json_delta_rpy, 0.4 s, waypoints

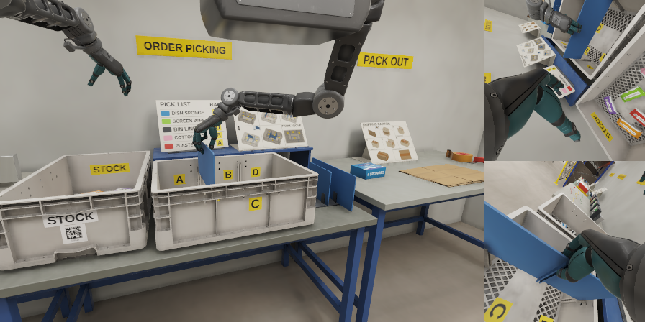R 389 113 293, 6 3 -100, 1 100 3, 10, tips 15 32 124, 24 57 125, 6 58 125, -10 43 56. L 500 444 525, 58 26 -77, -8 96 26, 96, tips 15 12 123, 21 -106 124, 4 -106 125, -13 -107 122. Base. Camera -553 257 497, 92 -29 -25, -30 -95 1

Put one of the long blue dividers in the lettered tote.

{"right": {"position": {"x": 0.3, "y": 1.0, "z": -81.6}, "rotation": {"roll": 0.2, "pitch": -0.2, "yaw": 0.0}, "grip": 0.00, "thumb": {"thumb_x": 1.5, "thumb_y": 9.8, "thumb_z": -2.8}, "index": {"index_x": -0.8, "index_y": -6.6, "index_z": -1.8}, "middle": {"middle_x": -0.4, "middle_y": -2.7, "middle_z": -1.6}, "ring": {"ring_x": 0.0, "ring_y": -0.8, "ring_z": 0.5}}, "left": {"position": {"x": -0.3, "y": -0.3, "z": -0.2}}, "base": {"forward": 0.0, "left": -0.1, "turn_left": 0.0}}
